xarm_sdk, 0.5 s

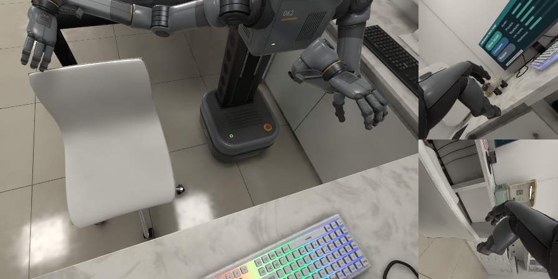R 22 -825 820, 19 -61 -77, 98 8 19, 59, tips 17 9 124, 27 84 125, 6 85 125, -16 85 121. L 493 1 871, 69 23 -69, -70 -4 -72, 73, tips 17 -2 123, 28 -92 125, 6 -91 125, -17 -92 121. Camera 691 -553 1353, -44 24 -87, 31 95 11
right.set_servo_cartesian([22.2, -824.6, 820.0, 166.4, 38.1, 86.0])
right.set_gripper_position(519)
right.move_thumb(16.9, 9.4, 123.8)
right.move_index(26.9, 84.1, 124.9)
right.move_middle(5.6, 84.8, 124.6)
right.move_ring(-16.0, 84.8, 121.2)
left.set_servo_cartesian([493.5, 0.8, 871.0, -133.8, 7.9, -78.9])
left.set_gripper_position(645)
left.move_thumb(17.1, -2.1, 123.2)
left.move_index(27.7, -91.5, 124.8)
left.move_middle(5.6, -91.2, 124.6)
left.move_ring(-16.6, -92.1, 121.0)

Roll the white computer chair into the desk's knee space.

right.set_servo_cartesian([30.8, -824.5, 787.6, 166.3, 38.5, 85.9])
right.set_gripper_position(398)
right.move_thumb(16.9, 16.5, 123.9)
right.move_index(26.6, 75.6, 124.9)
right.move_middle(5.6, 76.4, 124.7)
right.move_ring(-15.7, 76.3, 121.2)
left.set_servo_cartesian([493.5, 0.6, 870.6, -133.8, 7.9, -78.9])
left.set_gripper_position(642)
left.move_thumb(17.2, -2.0, 123.2)
left.move_index(27.6, -91.9, 124.8)
left.move_middle(5.6, -91.6, 124.6)
left.move_ring(-17.1, -91.8, 121.0)
